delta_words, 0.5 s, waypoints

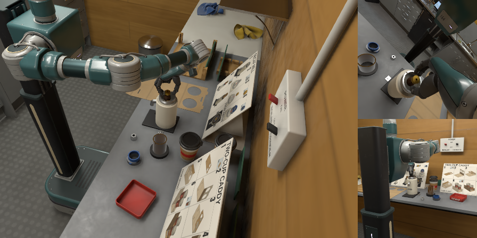R 12 719 848, -1 100 -1, -100 -1 3, 37, tips 15 21 124, 23 72 125, 6 73 125, -10 40 66, -21 39 60. Base. Camera 912, 6 72 69, 100 -8 0

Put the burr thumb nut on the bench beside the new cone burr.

R left 1 near 2 cw 61 tipright 1 open 1t500499500i500500500m500500500l500500500 B500500500
